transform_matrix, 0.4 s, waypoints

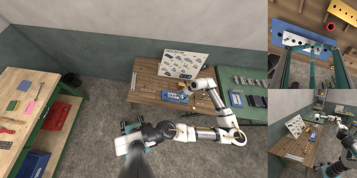R 280 -549 54, 0 0 -100, -57 -82 0, 16, tips 0 -14 199, 13 7 199, -12 7 200. Base. Camera 133 -26 938, 36 -9 -93, -26 -97 -1
matrix: 0.824 -0.566 -0.002 0.280 -0.566 -0.824 -0.002 -0.549 -0.001 0.003 -1.000 0.054; gripper: 0.016; thumb: 0.000 -0.014 0.199; index: 0.013 0.007 0.199; middle: -0.012 0.007 0.200
base: 0.000 0.000 0.000

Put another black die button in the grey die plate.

matrix: 0.824 -0.566 -0.002 0.287 -0.566 -0.824 -0.002 -0.545 -0.001 0.003 -1.000 0.072; gripper: 0.023; thumb: 0.000 -0.018 0.199; index: 0.016 0.009 0.199; middle: -0.015 0.009 0.200
